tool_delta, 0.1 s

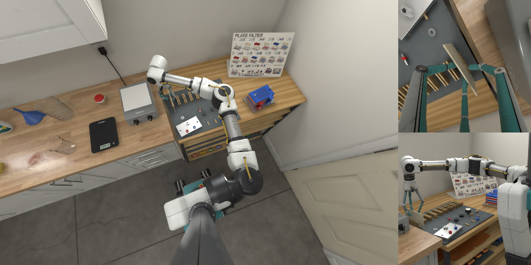R -205 882 596, 1 100 0, -76 1 65, 38, tips 0 -29 200, 15 9 200, -25 15 199. Base. Camera 972, 0 93 36, 100 0 0

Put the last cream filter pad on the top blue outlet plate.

R501500500500500500501t500499500i500500500m500500500
